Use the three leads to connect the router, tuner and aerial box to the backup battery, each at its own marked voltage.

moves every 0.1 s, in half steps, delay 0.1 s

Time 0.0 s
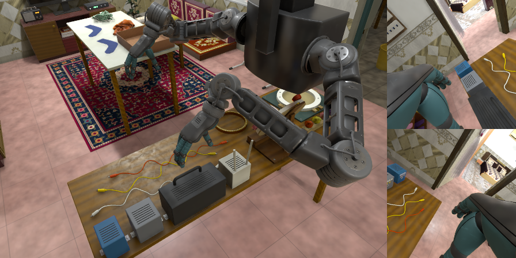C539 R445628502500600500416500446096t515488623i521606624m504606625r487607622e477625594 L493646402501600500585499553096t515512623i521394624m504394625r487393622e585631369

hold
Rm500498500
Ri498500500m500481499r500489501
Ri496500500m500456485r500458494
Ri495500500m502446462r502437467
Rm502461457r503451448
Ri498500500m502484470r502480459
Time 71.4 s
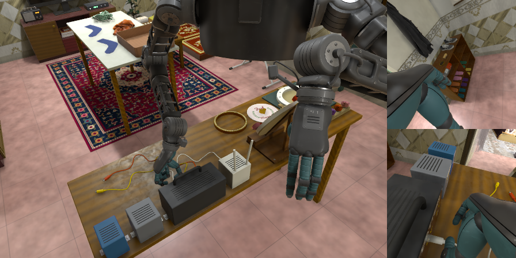C539 R466707425531592477408522468015t518526606i517568608m507544573r490540565e455625528 L544607345501600501528499596096t515512623i521394624m504394625r487393622e635591382

R447496502503540506500r500500501e531516494
R447498502503542506500e533518492
R449498502503542507500e532520488
R449498502502540508500
R449498500501540506500
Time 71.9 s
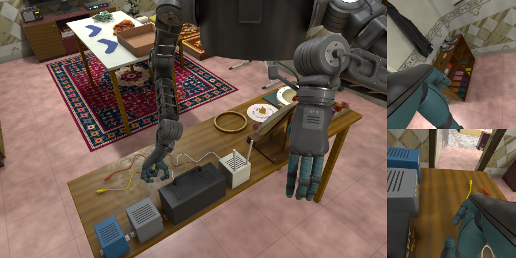C539 R453707425518594471402518500015t518526606i517568608m507544574r490540566e461629526 L544607345501600501528499596096t515512623i521394624m504394625r487393622e635591382

R447500502501540506500
R449500500503540506500
R449500500503540507500
R449500500503540507500e516520464
R449500502501540506500
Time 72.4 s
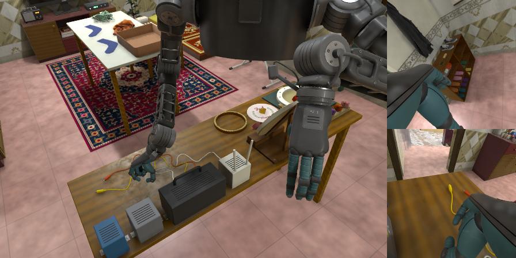C539 R438707425500595469408512538015t518526606i517568608m507544574r490540566e469635518 L544607345501600501528499596096t515512623i521394624m504394625r487393622e635591382

R447498502501540506500
R447500500501540506500
R449502500503540506500e503518451
R449504500503540506500e478512451
R447506500503540507500e473510452
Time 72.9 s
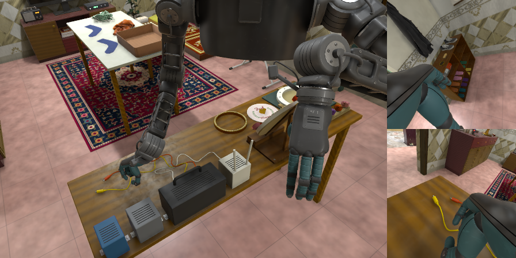C539 R426707426487595472424508565015t518526606i517568608m507544574r490540566e471639509 L544607345501600501528499596096t515512623i521394624m504394625r487393622e635591382

R447508500503540507500e482510446
R449512500501540506500
R449516500501540506500
R447520500503540506500
R447524500503538506500
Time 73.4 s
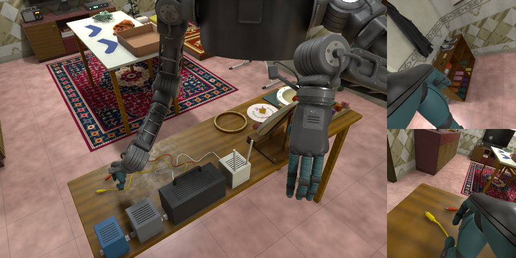C539 R411710426472594483454503589015t518526606i517568608m507544574r490540566e467642491 L544607345501600501528499596096t515512623i521394624m504394625r487393622e635591382

R449524500501538506500
R457522500501534506500
R465516500501526504500
R482510499500516502500
R492504502
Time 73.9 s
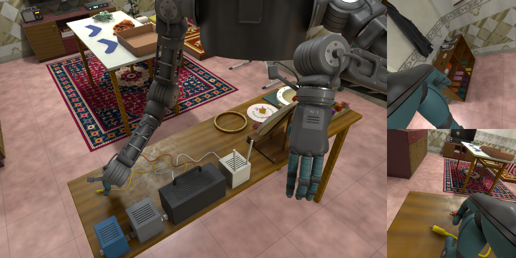C539 R399715426465593493481500598015t518526606i517568608m507544574r490540566e463641478 L544607345501600500528499596096t515512623i521394624m504394625r487393622e635591382

hold
hold
R488508500500494500500
R478516502500490500500
R478522504502490500500
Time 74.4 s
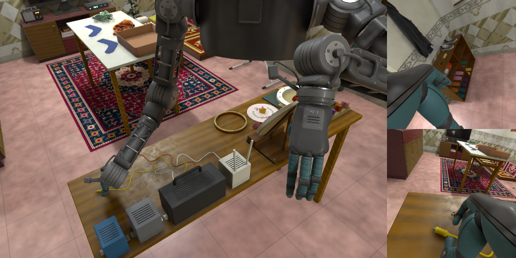C539 R398717426465593493480500598015t518526606i517568608m507544574r490540566e462641477 L544607345501600501528499596096t515512623i521394624m504394625r487393622e635591382

R486524503500492500500
R494524499
R498522500
R500514500
hold
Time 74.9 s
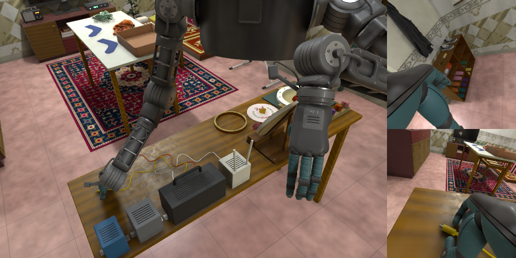C539 R395722427465593491476500597015t518526606i517568608m507544574r490540566e461640476 L544607345501600501528499596096t515512623i521394624m504394625r487393622e635591382

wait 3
R500502500
hold
hold
Rt500505500i501495500
hold
Ri501495500
Ri500495500
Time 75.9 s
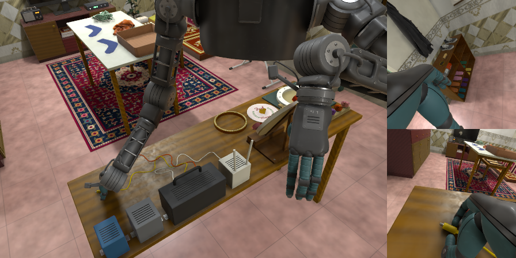C539 R395723426465593491476500597008t518530606i518563608m507544574r490540566e461640475 L544607345501600501528499596096t515512623i521394624m504394625r487393622e635591382

Ri500495500
Rt499502500i500495500
Rt500503500i501495500
Rt500504500i501495500
Rt500499500i500499500
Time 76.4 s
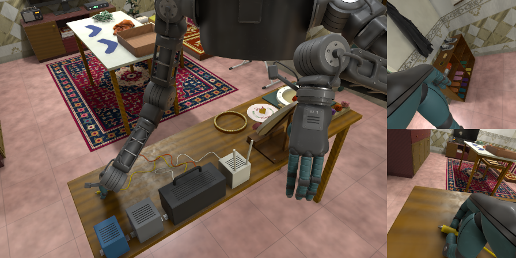C539 R395723427465593491476500597002t518533606i519557608m507544574r490540566e461640475 L544607345501600501528499596096t515512623i521394624m504394625r487393622e635591382

Rt500504498i500497497m500500499r500500499
Rt501508496i501493495m500500497r500500497
Rt501511495i502491495
Ri502491495m500500497r500500497
Rt500507497i501493497m500500497r500500497
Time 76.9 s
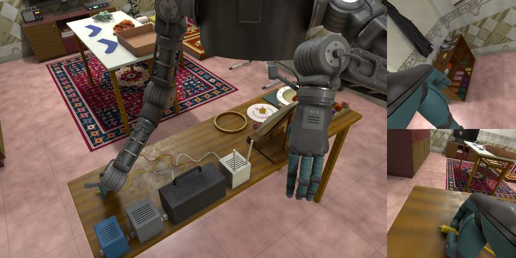C539 R395723427465593491476500597000t518535605i519556607m507544570r490540563e461640475 L544607345501600501528499596096t515512623i521394624m504394625r487393622e635591382

Rt500504499i500495499m500500497
Rm500500497r500500497
Ri501494497m500500497
R500500500t501506497i502493496m500500497r500501497
R502488500t501508496i502492495m500500497
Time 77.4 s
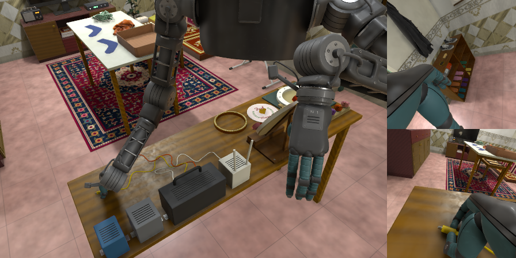C539 R395723427465593491476500597000t517535606i519556608m507544565r490541558e461640476 L544607345501600501528499596096t515512623i521394624m504394625r487393622e635591382

R502474500500498500500t501507497i501493496r500501498
R508466498498486502500t501504498i500495497m500501498r500501498
R514466497498474502500i500495498e503504557
R522472496496464501500r500501499
R523476494496460501500
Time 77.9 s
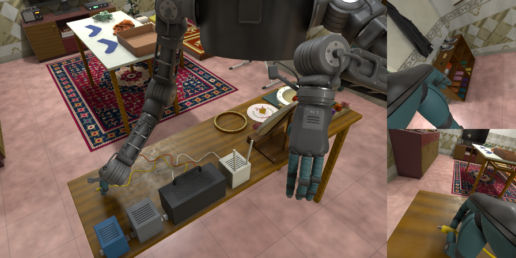C539 R397716426466593486465501594001t518534606i519556608m507545563r490542556e462641482 L544607345501600501528499596096t515512623i521394624m504394625r487393622e635591382

R525482491496458503500
R523486492494458503500
R523488494494460501500
R521490494494460501500
R523494492494460503500e484482554
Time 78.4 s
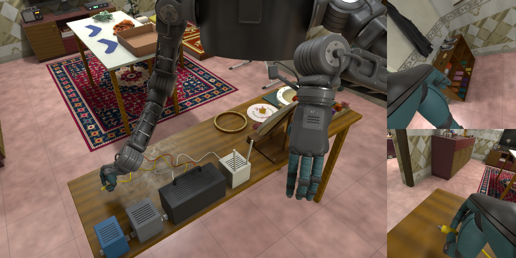C539 R404712423473591469431504572001t518534606i519556608m507545563r490543555e462639501 L544607345501600501528499596096t515512623i521394624m504394625r487393622e635592382

R523498492494458503500
R523498494496458501500
R523500494496458501500
R523500494494460501500
R523500492494460501500
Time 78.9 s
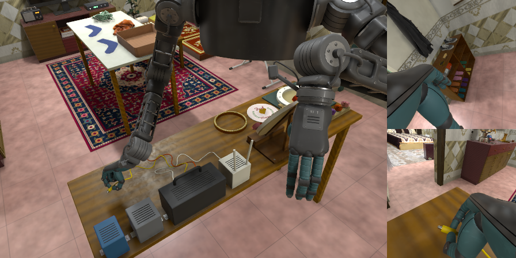C539 R410711421483590459411505546001t518534606i519556608m507545563r490543555e458635511 L544607345501600501528499596096t515512623i521394624m504394625r487393622e635591382

R521500492494458501500e468472535
R521500492494458503500e465472531
R521500494496458503500e466472527
R523500494496460501500e468472522
R523498492494460501500e465470521
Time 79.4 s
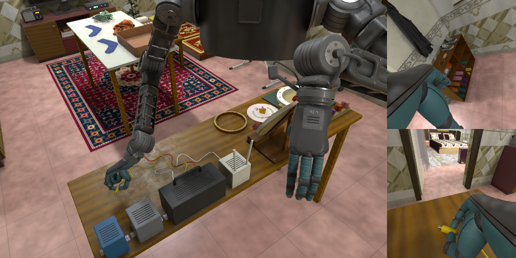C539 R417711419500588452400504508001t518534606i519556608m507545563r490543555e449627521 L544607345501600501528499596096t515512623i521394624m504394625r487393622e635591382

R521496492494460501500
R523498492494458501500
R523496492496458501500
R521496492496458503500
R520494490494460503500
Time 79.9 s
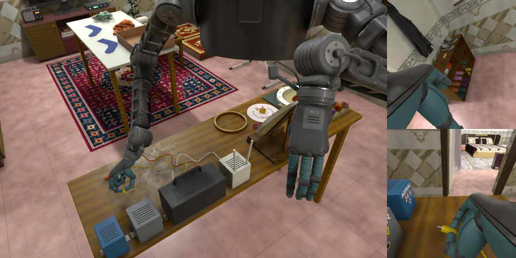C539 R423710417516586451404502472001t518534606i519556608m507545563r490543555e441620524 L544607345501600501528499596096t515512623i521394624m504394625r487393622e635591382

R526500485494462501500
R528508478496468501500
R525514473498480500500
R519518472e497514474
R513512481e499510482
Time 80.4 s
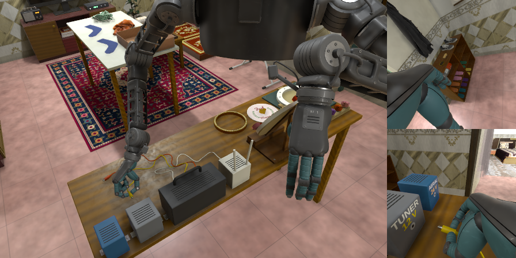C539 R429712412526584453413500451001t518534606i519556608m507545563r490543555e438619522 L544607345501600501528499596096t515512623i521394624m504394625r487393622e635591382

Re498504492
hold
hold
R502500498505500503500
R503500493511498506500
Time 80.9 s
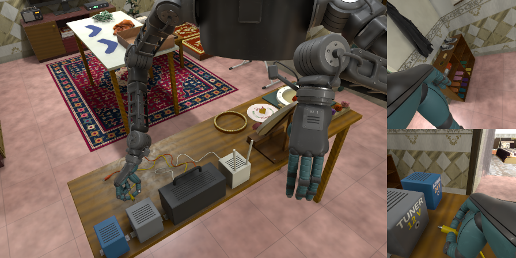C539 R430713410526584453413500451001t518534606i519556608m507545563r490543555e437621519 L544607345501600501528499596096t515512623i521394624m504394625r487393622e635591382

R504500489518498511500
R504500487523498512500
R506502489521498512500
R506500491516498509500
R506500497509500504500
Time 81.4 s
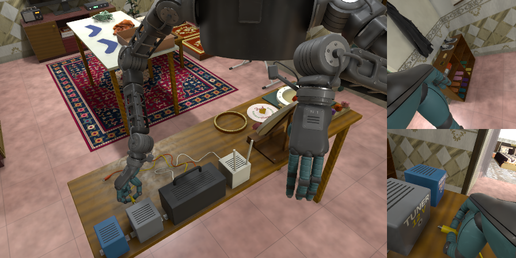C539 R431713408519593468414500450001t518534606i519556608m507545563r490543555e432620513 L544607345501600501528499596096t515512623i521394624m504394625r487393622e635591382

R502500500504500501500
hold
hold
R506500489
R514502477500498500500
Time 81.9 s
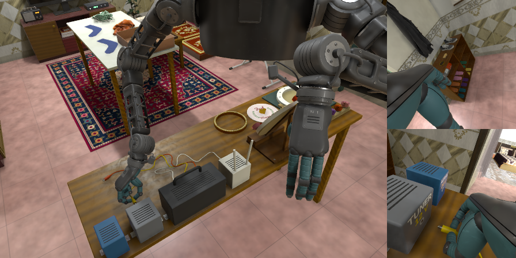C539 R432713408518594470414500449001t518534606i519556608m507545563r490543555e432620511 L544607345501600501528499596096t515512623i521394624m504394625r487393622e635591382

R519502470
R519500474t500504498i501494496
R514498479
R511500484
R510500486
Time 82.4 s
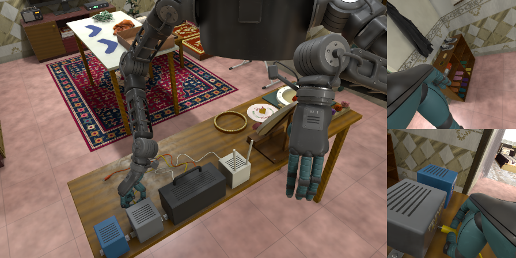C539 R436714401518594471414500449001t518534606i519556608m507545563r490543555e434624507 L544607345501600501528499596096t515512623i521394624m504394625r487393622e635591382

R510498488
R508498490
Rt501505498i501493496
Rt502507497i502492495
Rt502508497i502491495
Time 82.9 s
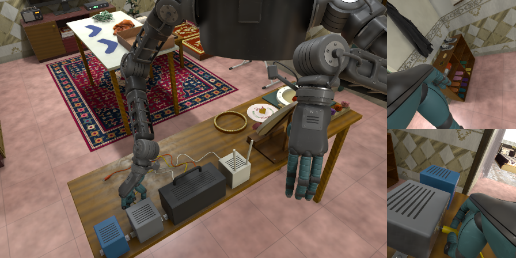C539 R436714401518594471414500449001t517535606i519556607m507545563r490543555e435625506 L544607346501600501528499596096t515512623i521394624m504394625r487393622e635591382

R509498492t502511495i502488493
R512498490t503515492i503484490
R515498485t503516492i502484489
R521498482t503517491i502482488
R521498480
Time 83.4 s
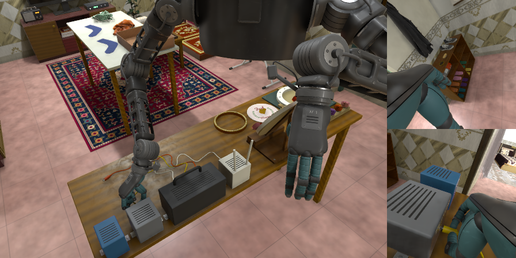C539 R437713400517594471414500449000t516535606i519556608m507545563r490543555e435625506 L544607346500600501528499596096t515512623i521394624m504394625r487393622e635591382

R522496477t504516491
R526496475
Ri504483489
hold
hold
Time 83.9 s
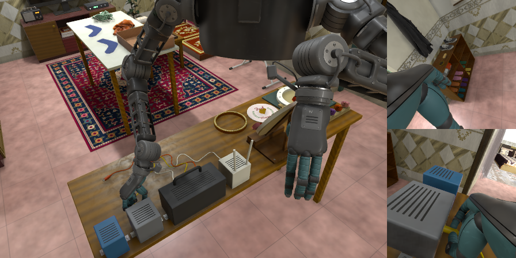C539 R438713399517594471414500449000t515536606i519556608m507545563r490543555e436626504 L544607346500600501528499596096t515512623i521394624m504394625r487393622e635591382

hold
R512498488e495498495
R507498495
R502500500
R498500502
R497500505
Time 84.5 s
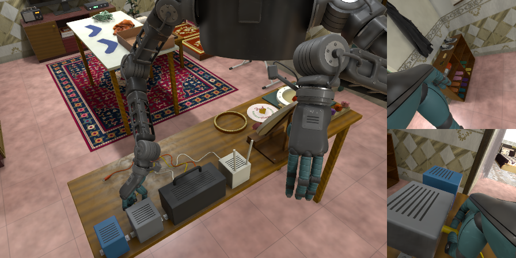C539 R437714399518594471414500449000t516536606i519556608m507545563r490543555e435625505 L544607346501600501528499596096t515512623i521394624m504394625r487393622e635591382

R497500505t503517490
Rt502513493i503487492
R499500504500500502500t501514492i503486491
Rt501515491i503485490
Rt502517490i504483489
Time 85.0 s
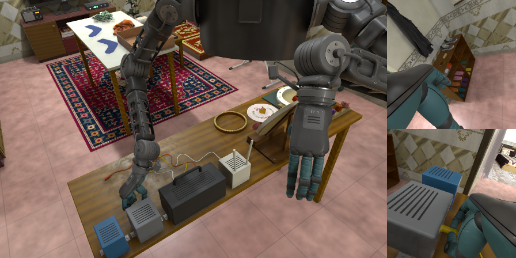C539 R437713399517594470414500449000t517535606i519556608m507545563r490543555e435625505 L544607345501600501528499596096t515512623i521394624m504394625r487393622e635591382

Rt501513493i502487492
R498500500t500505498i500495498
R500500498t500499500i499501500
Rt500497500i499503500
R500498500t500495500i499505500
R497488505t500490500i499512499m500499505r500498505
